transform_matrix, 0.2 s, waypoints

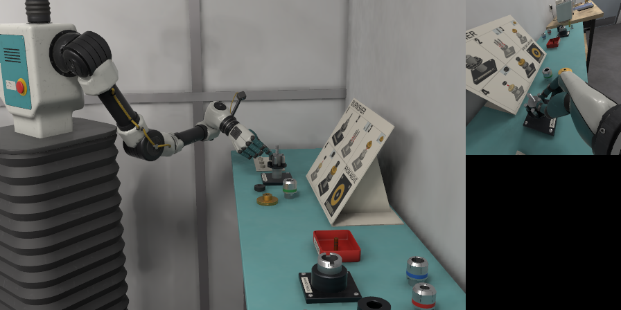R 528 -391 98, 53 -58 -61, -74 -67 -1, 0, tips 15 35 124, 16 56 126, 7 44 68, -10 41 60, -22 40 55. Base. Camera -884 -1444 578, 73 63 -27, 65 -76 -2
matrix: 0.408 -0.742 0.533 0.528 -0.457 -0.671 -0.584 -0.391 0.790 -0.005 -0.613 0.098; gripper: 0.000; thumb: 0.015 0.035 0.124; index: 0.016 0.056 0.126; middle: 0.007 0.044 0.068; ring: -0.010 0.041 0.060; little: -0.022 0.040 0.055
base: 0.000 0.000 0.000

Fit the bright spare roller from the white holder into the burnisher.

matrix: 0.409 -0.742 0.532 0.528 -0.457 -0.671 -0.584 -0.391 0.790 -0.004 -0.613 0.091; thumb: 0.016 0.042 0.122; index: 0.017 0.049 0.124; little: -0.021 0.040 0.055
